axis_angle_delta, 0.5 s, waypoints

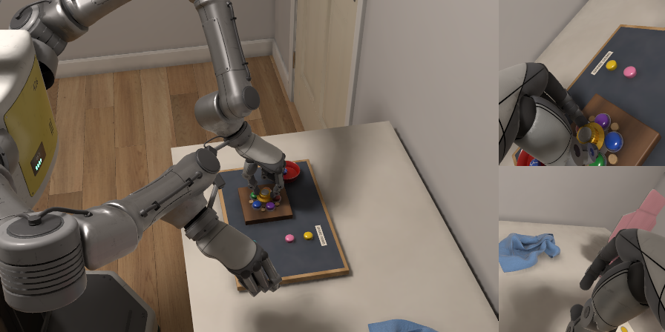R 601 -316 157, 35 -5 -94, 69 -67 29, 10, tips 17 32 122, 18 70 124, 7 46 80, -11 43 71. L 604 15 64, 0 0 -100, -98 19 0, 11, tips 15 -31 134, 16 -68 135, 7 -48 68, -11 -46 60. Base. Camera 607 -1011 1082, -3 74 -68, 100 2 -2

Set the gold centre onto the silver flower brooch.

right position: 0.0 0.0 0.0; gripper: 1.0; thumb: 0.0 0.0 0.0; index: 0.0 0.0 0.0; middle: 0.0 0.0 0.0; ring: 0.0 0.0 0.0
left position: 0.1 0.0 0.1; rotation: 0.02 0.02 1.00 5.6; gripper: 1.3; thumb: 0.0 0.1 0.0; index: 0.0 -0.1 0.0; middle: 0.0 0.0 0.1; ring: 0.0 0.1 0.1
base: 0.0 0.0 0.0
